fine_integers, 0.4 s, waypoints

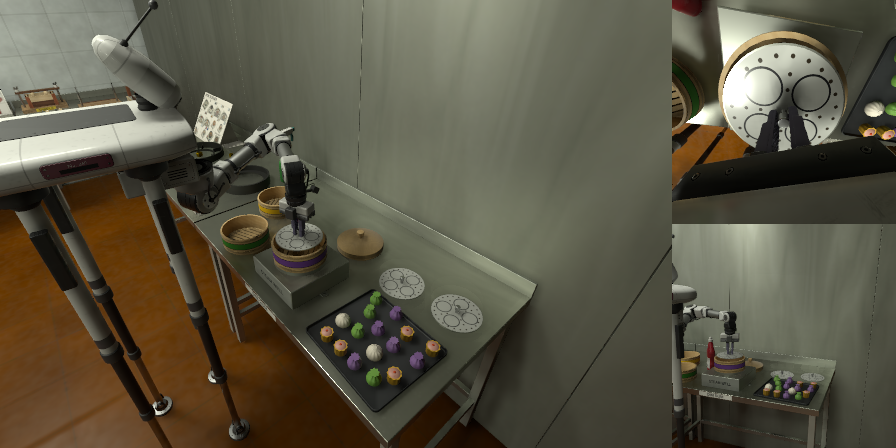R 490 -230 195, 0 0 -100, 45 -89 0, 15. Base. Camera 62 -1104 872, 46 69 -56, 83 -56 -1
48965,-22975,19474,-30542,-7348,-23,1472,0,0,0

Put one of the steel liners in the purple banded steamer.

48940,-22905,17690,-30546,-7354,-32,0,-16,-17,-1
